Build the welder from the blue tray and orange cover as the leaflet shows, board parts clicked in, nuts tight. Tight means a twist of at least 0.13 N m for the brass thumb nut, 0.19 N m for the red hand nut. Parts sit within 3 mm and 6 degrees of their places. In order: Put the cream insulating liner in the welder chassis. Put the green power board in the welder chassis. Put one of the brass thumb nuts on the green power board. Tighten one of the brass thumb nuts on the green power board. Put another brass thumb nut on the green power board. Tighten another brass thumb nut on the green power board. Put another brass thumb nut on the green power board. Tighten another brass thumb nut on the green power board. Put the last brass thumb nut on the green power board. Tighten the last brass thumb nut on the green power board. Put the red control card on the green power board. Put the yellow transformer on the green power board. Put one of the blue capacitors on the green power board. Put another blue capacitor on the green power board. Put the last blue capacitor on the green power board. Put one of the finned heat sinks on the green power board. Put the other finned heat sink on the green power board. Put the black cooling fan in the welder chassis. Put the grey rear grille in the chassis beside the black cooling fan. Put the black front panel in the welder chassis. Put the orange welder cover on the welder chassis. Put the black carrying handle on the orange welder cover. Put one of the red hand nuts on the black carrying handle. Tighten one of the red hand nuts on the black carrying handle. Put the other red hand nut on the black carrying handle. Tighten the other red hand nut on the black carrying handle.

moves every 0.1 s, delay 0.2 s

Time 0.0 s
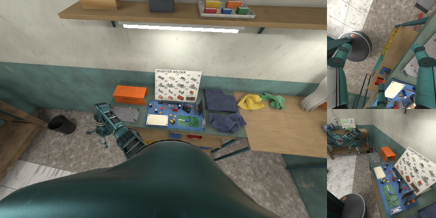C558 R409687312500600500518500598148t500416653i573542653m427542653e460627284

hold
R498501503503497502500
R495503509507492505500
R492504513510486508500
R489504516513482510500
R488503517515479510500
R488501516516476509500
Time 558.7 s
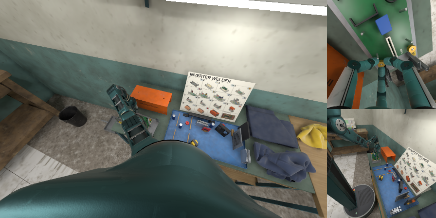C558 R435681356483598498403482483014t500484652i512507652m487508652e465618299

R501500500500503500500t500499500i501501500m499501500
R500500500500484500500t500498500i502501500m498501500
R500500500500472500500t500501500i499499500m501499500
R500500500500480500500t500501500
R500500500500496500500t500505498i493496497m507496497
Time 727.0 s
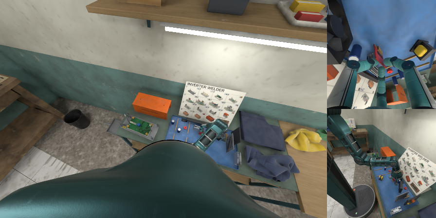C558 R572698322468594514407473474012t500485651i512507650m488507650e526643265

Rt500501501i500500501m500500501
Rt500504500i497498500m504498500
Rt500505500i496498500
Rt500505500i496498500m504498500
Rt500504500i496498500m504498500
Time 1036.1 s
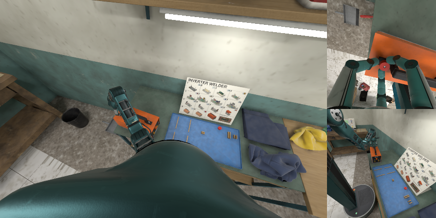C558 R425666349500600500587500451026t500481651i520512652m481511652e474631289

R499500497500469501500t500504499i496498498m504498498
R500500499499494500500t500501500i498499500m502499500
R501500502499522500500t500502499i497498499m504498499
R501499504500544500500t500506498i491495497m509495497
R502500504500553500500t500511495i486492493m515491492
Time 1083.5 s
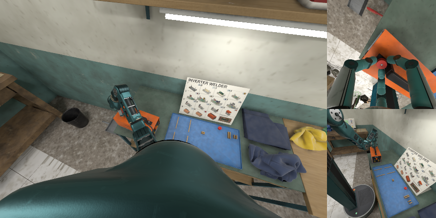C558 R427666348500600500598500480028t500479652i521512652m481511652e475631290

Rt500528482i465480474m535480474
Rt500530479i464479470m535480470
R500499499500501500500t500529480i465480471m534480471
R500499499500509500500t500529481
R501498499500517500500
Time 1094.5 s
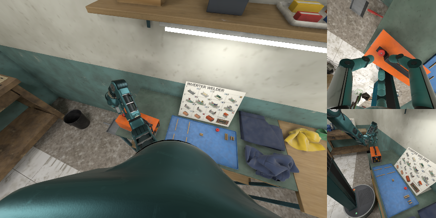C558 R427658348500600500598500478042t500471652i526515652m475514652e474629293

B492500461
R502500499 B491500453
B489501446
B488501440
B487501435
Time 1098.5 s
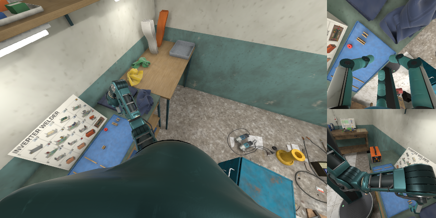C558 R427658348500600500598500478042t500471652i526515652m475514652e474629293

B533502564
R499501502500499499500 B535502568
B536502569
R499499498500500500500 B534502565
B530501558
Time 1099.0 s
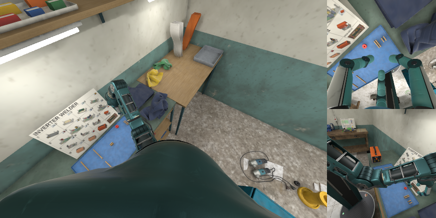C558 R426659348500600500598500479042t500471652i526515652m475514652e475629291

B524501547
B517501534
B509500519
B502500507
R501498498 B500500509
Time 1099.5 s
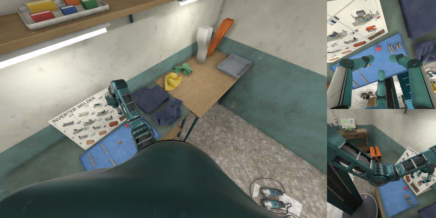C558 R426659347500600500598500479042t500471652i526515652m475514652e474629291

B500500521
R500500500 B500500534
B500500544
B500500553
B500500561
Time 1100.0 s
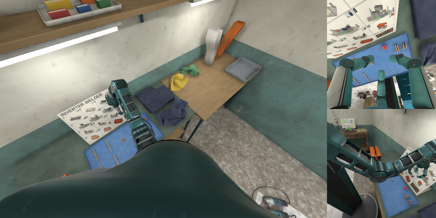C558 R426658348500600500598500479042t500471652i526515652m475514652e475629293

B500500568
R499500499 B500500572
B500500576
B500500577
B500500577
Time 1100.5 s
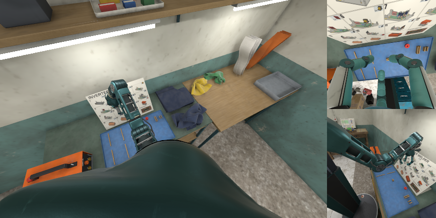C558 R426659348500600500598500479042t500471652i526515652m475514652e476629293

B500500575
B500500571
B500500566
B500500559
B500500551
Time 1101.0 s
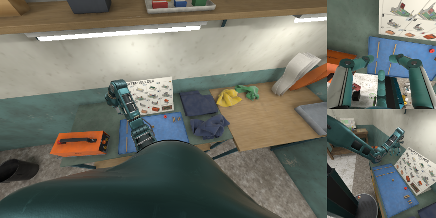C558 R426659348500600500598500479042t500471652i526515652m475514652e476629293

R501500500 B500500541
B500500530
R502499500 B500500519
R502499501 B500500508
hold
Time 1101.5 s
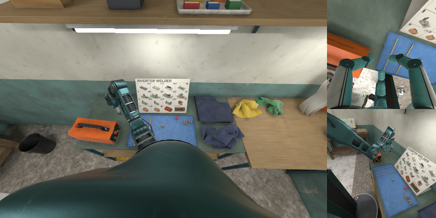C558 R427659348500600500598500479042t500471652i526515652m475514652e475629293

hold
hold
R500500500
hold
hold
R515506501500502500500t500504500i496498500m503498500
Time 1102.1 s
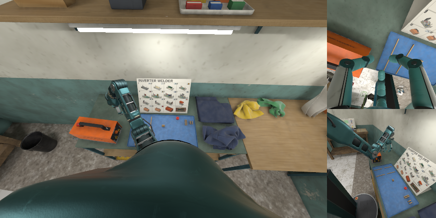C558 R427658348500600500598500479042t500471652i526515652m475514652e474629293

R530512503500504500500t500505499i493496498m507496498
R541516503500505500500t500501500i499499500m501499500
R547517504500505500500t500503499i496498499m503498499
R549518504500505500500t500511496i487492494m513493494
R548519504500506500500t500501500i498499500m502499500
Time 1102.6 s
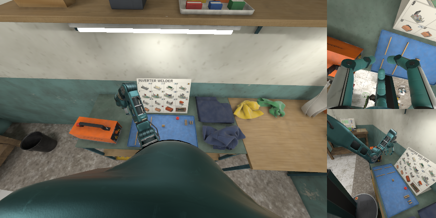C558 R441664349500600500596500473034t500474652i522512652m479512651e481633290

R548519504500506500500t500508498i490494496m510494496
R548519504500506499500t500494503i507504504m493504504
R548519504500506499500
R548519504500505499500t500494502
R548519504500505500500i504502501m496502501
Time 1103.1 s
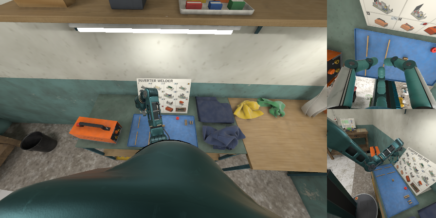C558 R465673352500600500593500464017t500481650i513508649m487508649e494639285

R548519504500506500500
R548519505500506499500
R548519505500506499500
R548518504500506500500
R548518504501506500500
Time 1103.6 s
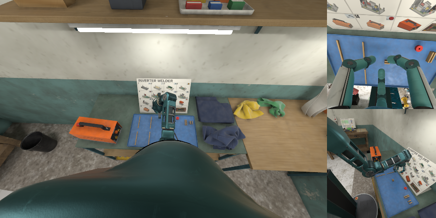C558 R494685355500600500588500453033t500475652i521512652m479512652e504641282

R548518504501506499500
R547518504500505499500
R542516504500505499500
R535514504500504499500
R522514502500503499500
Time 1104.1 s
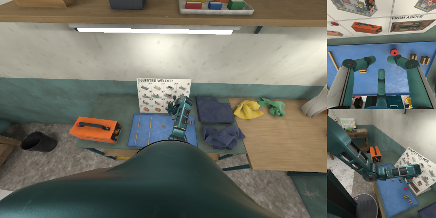C558 R520695357499600500583500444033t500475652i521512652m479512652e514639284

R511513501
R504508500
hold
hold
hold
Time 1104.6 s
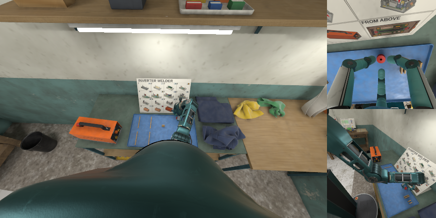C558 R529701358500600500580500441033t500475652i521512652m479512652e519636287

hold
R500507500
R499514500
R499514501500500501500
R500511501
R500506500
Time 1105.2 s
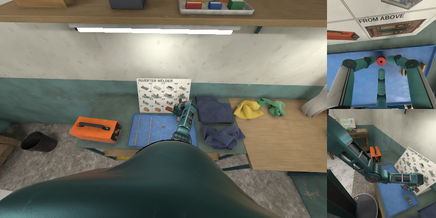C558 R529705358500600500580500441033t500475652i521512652m479512652e519636287

hold
hold
Rt500503500i498499500m502499500
Rt500505500i496498500m504498500
hold
Rt500504500i496498500m504498500
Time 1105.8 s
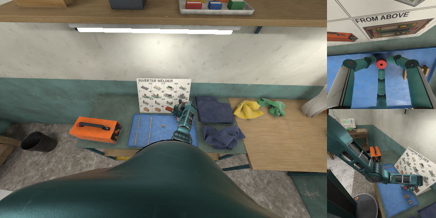C558 R528707358499600500580500441032t500476652i521512652m479512652e519636288

Rt500508497i490494495m510494495
Rt500518491i477487486m523487486
Rt500524486i470483479m530483479
Rt500521488i474485482m526485482
Rt500519489i475485483m526485483
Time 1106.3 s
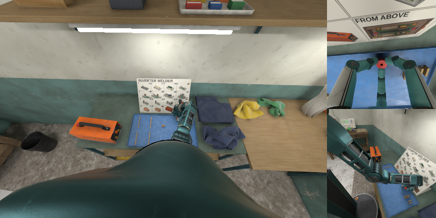C558 R528707358499600500580500441020t500482651i516509651m484509651e519636288

Rt500519490
hold
Rt500520489i474485482m526485482
hold
R500498500
R497486499
R491474497500498500500
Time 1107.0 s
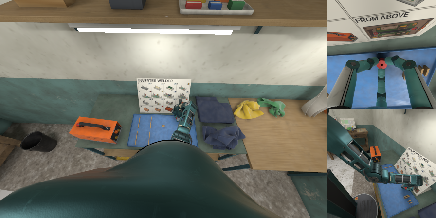C558 R528707358499600500580500441019t500483651i516509651m484509651e519636288

R475475493500491500500
R460481489500485500500
R452485487499483500500
R451487486499483500500
R451487486500483500500
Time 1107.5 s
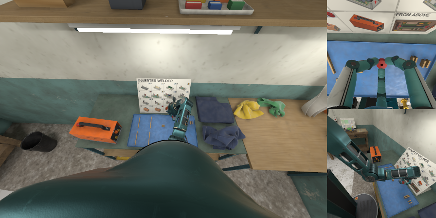C558 R516696355500600500589500454019t500483651i516509651m484509651e514639283

R452486487500483500500
R451487487499483501500
R451487487499483501500
R451487486499483500500
R452487486500483500500
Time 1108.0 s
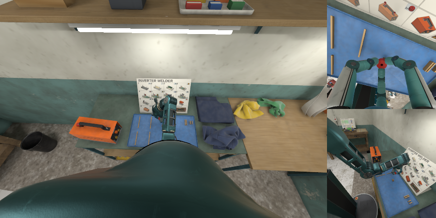C558 R489689347500600500599500485019t500483651i516509651m484509651e504642279

R452486487500483501500
R452486487499484501500
R452486487499484501500
R451486487500483501500
R451487486500483500500
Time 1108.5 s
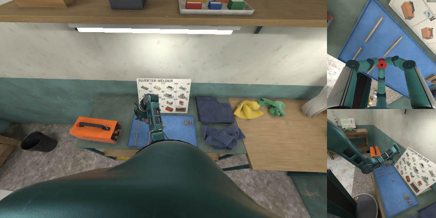C558 R462681339501600500599499517019t500483651i516509651m484509651e495641280

R452487487499483500500
R452486487499483501500
R451486487500483501500
R452486486500483500500
R452486486500483500500
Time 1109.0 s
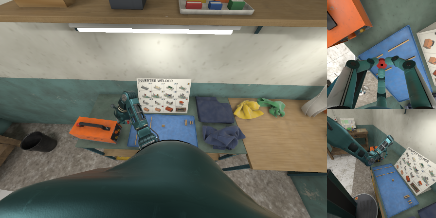C558 R435674331500600500588500548019t500483651i516509651m484509651e482637284

R452486487499483501500
R453487487499484501500
R458489488500485501500
R466492490500487501500
R479501494500493500500
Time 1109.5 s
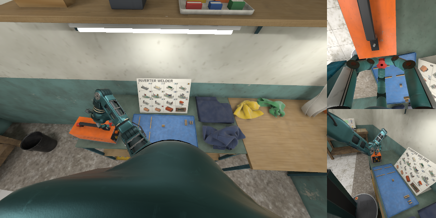C558 R409666323501600499568500573019t500483651i516509651m484509651e464626289

R491509498500497500500
R498508500500499501500t500519490i473486482m527486482
R500503500i473486482m527486482
Ri473486482m527486482
Ri473486482m527486482
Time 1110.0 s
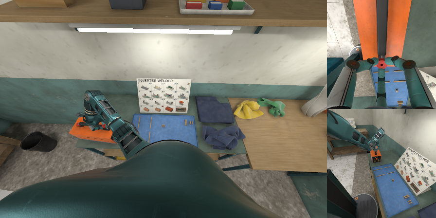C558 R401668321501600499560500580019t500483651i516509651m484509651e457621289

Ri473486482m527486482
Ri473486482m527486482
Ri474486483m527486483
Ri474487483m527486483
Ri474487483m526486483
R500502500i474487483m526486483
R500504500i474487483m526486483
R501505500i474487483m526486483
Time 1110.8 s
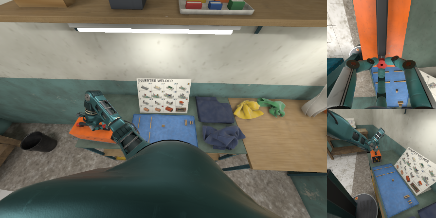C558 R401668321500600499560500580019t500483651i516509651m484509651e457621289

R501506500i474487483m526486483
R501506500i474487483m526486483
R501505500i474487483m527486483
R500504500i474487483m527486482
R500504500i474487483m527486482
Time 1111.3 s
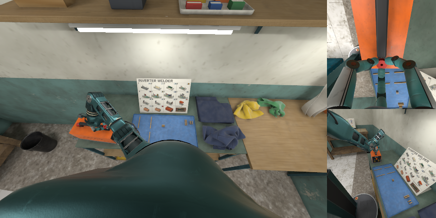C558 R401671321500600499560500580019t500483651i516509651m484509651e458621289

R500504500i474487483m526486483
R500504500i473487483m527486483
Ri473487482m527486482
Ri473487482m527486482
Ri474487483m527486482
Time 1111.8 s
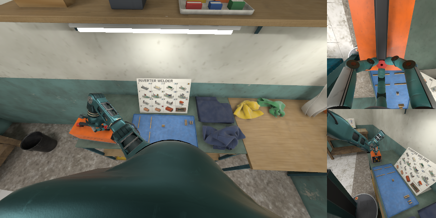C558 R401673321500600499560500580019t500483651i516509651m484509651e458622289

Ri473487483m527486482
Ri473487482m527486482
Ri473487482m527486482
Ri473487482m527486482
R501500499500500501500i473487483m527486482
Ri473487483m527486482
R500503500i473487482m527486482
R500505500i473487482m527486482
R500505500i473487482m527486482
R500505500i473487483m527486482
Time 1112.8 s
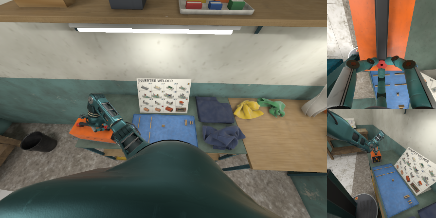C558 R401673321499600499560501580019t500483651i516509651m484509651e458622289

R500505500i473487483m527486482
R500506499i473487483m527486482
R500500500i473487482m527486482
Ri473487482m527486482
Ri473487482m527487482
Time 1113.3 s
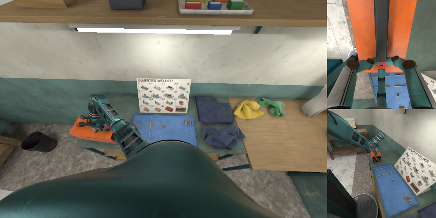C558 R400675321499600500560501580019t500483651i516509651m484509651e458622289

Ri473487482m527486482
Ri473487483m527486482
Ri473487482m527486482
Rt500515493i479490488m521490488
R500500499t500505498i492496497m508496497
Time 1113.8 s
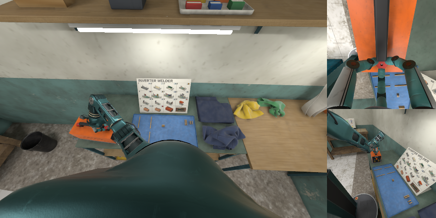C558 R401675321499600499560501580019t500483651i516509651m484509651e458622289

Rt500499500i501500500m499500500
Rt500499500
Rt500498500i501501500m499501500
Rt500498500i501501500m499501500
Rt500494500i504503500m495503500
Rt500494500i506503500m494503500
Rt500494500
Rt500497501
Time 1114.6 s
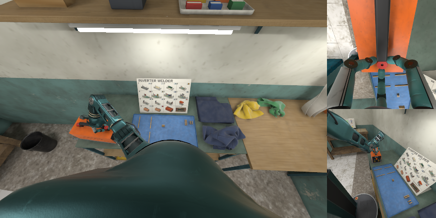C558 R401675321500600499560501580030t500477652i520512652m480512652e458622289

R501500500t500498501m499501501
R506501500500497500500
R511501500500492500500t500501500i498499500m501499500
R508500501500482500500t500504499i496498499m504498499
R503500502500475500500t500511496i488493495m513493494
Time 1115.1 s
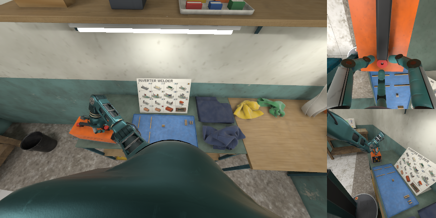C558 R402676321500600499559501581039t500472653i524514652m476514652e459623288

R500500502500482499500t500502499i498499499m502499499
R499500501500494499500t500497501i501501501m497501501
Rt500495502i503502502
hold
Rt500501501i499500501m501500501
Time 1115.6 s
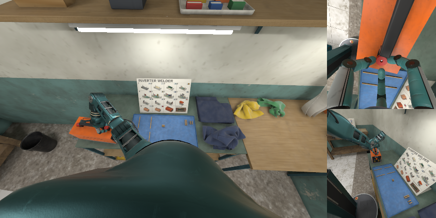C558 R404676321500600499534501594032t500475652i521512651m480512651e456618291

R501500500500501500500t500505500i496498500m503498501
R500500500500506500500
R500501498500524500500t500503499i495497498m503498499
R500500495500543500500t500506497i491495496m508496496
R500500494500552500500t500508496i489494495m509495495
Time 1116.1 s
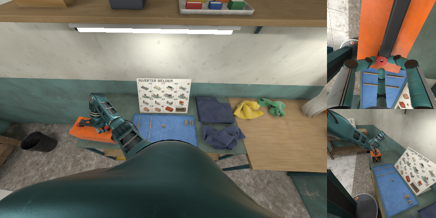C558 R404676321500600500542500591029t500478653i520512653m481511653e457619291

R499500494500550500500t500506497i492495496m506497497
R499499496500530500500t500501500i497498499m498501501
R500499499500505501500t500498501i501500500m493504504
R502500501501478500500t500497501i501501500m492504503
R503500504501457500500t500497500i501501500m494503502
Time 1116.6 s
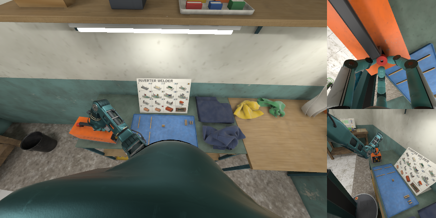C558 R403676319500600499592500540024t500478652i521512653m487508649e465632281

R501500506500448500500
R499500506499450500500t500503500i499500500m501500501
R499499503499469500500t500505499i495497498m504498499
R500499500500495500500t500509497i489494495m510494496
R501499497500523500500t500501500i499499500m501499500
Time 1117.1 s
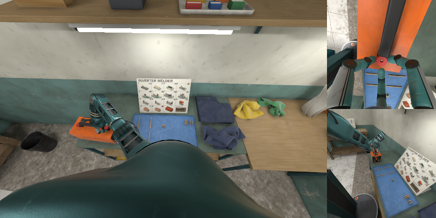C558 R404676321500600499538501593031t500477652i521512653m480511652e458621290

R501499495500544500500t500505498i494496497m504497498
R500499495500552500500t500510496i487493494m508495496
R498500495500550500500t500509496i488493494
R498500497500530501500t500502499i497498499m501500500
R500499499500506501500t500498501i502501501m493504504
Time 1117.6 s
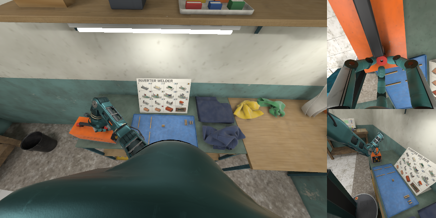C558 R403676320501600499584500554020t500479652i519511652m490506648e463628285

R501500502501478500500t500497501i502501501m491505504
R502500504501456500500t500497500i502501500m493504502
R501500506500447500500i502501500
R500500506499450500500t500501499i499499499m498501501
R500499503499470500500t500507498i492495497m505497498
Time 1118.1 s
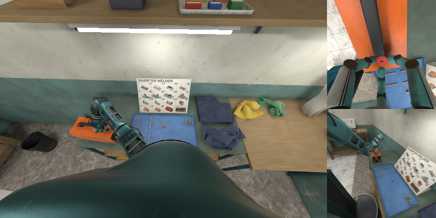C558 R404676321500600500566500575029t500476652i522513653m484509651e462628285

R500499500500495500500t500512496i486492494m511494495
R500499497501523500500t500514495i484491492m515491492
R501499495500544500500t500510496i487493494m509495496
R500499495500553500500m504498499
R499499495500550500500t500507497i490494496m502499499
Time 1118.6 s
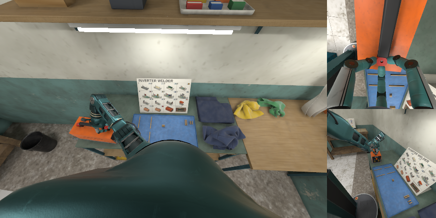C558 R404676321500600500548500588018t500480652i519511651m492505647e459622289

R499499496500530501500t500503499i497498499m501500499
R501499499500506501500t500499500i501500500m500500499
R502500502500478500500m499501500
R502500504500456500500t500498500i501501499m498501500
R501500506500448500500
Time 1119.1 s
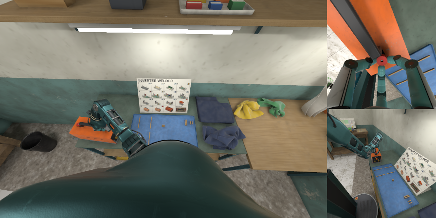C558 R403676319500600500591500541019t500479652i521512652m492504647e466632281

R500500506500450500500t500501500i499500500m493504505
R500499502500470500500t500506498i493496498m499501502
R500499500500495500500t500511496i487493495m506496498
R500500498500523500500t500511495i487492494m510494494
R501500496500544500500t500505498i493496497m503498499
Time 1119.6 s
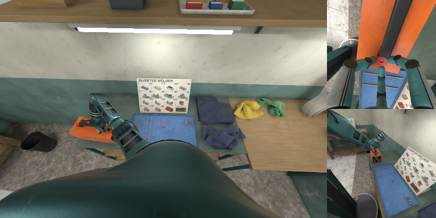C558 R404676321500600500536500593022t500478652i520511651m488507650e457619291

R500499495500552500500t500504498i495497498m498501501
R499499495500550500500t500503499i496498499m498501501
R499499496500531500500t500502500i498499500m500500499
R500500498500506501500t500500499i500500499
R502500502500478500500t500499499i500500499m500500499
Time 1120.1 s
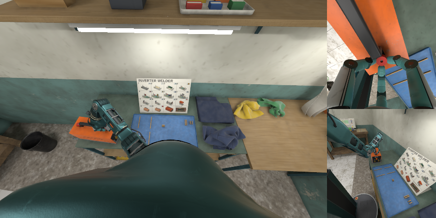C558 R403676319500600500591500542020t500478652i520511652m491505649e465631282

R503500504500456500500t500498499i501500499m498501500
R501500506500447500500
R499500506500450500500t500499501i500500501m494504504
R499499503500470500500t500503500i496497499m499501502
R500499500500495500500t500507498i491495497m502499499
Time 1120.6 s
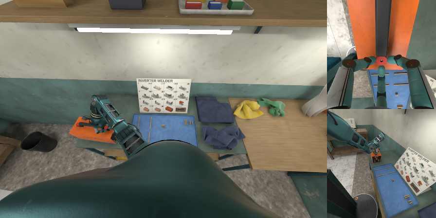C558 R404676321500600500550500587023t500476651i521512651m490506648e460624288

R501499497500523500500t500511496i487492494m511494494
R501499496500544500500t500505498i493496497m505497498
R500499495500553500500t500503499i495497498m500500501
R499499495500550501500m500500501
R499499496500531501500t500501499i498499499m500500499
